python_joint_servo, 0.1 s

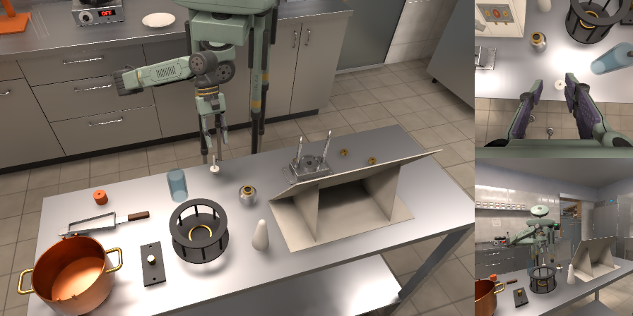R joints 54 91 -56 133 -86 95 47, 620 108 144, 40 26 -88, 53 -85 -1, 40. Torso joints 617. Base. Camera 1381 363 886, -68 -17 -72, -24 97 0
arm.servo_j([0.945, 1.593, -0.970, 2.318, -1.503, 1.655, 0.824])
arm.gripper.move(0.040)
torso.move(0.617)
base.move(0.000, 0.000, 0.000)

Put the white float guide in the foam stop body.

arm.servo_j([0.970, 1.578, -1.006, 2.295, -1.537, 1.642, 0.774])
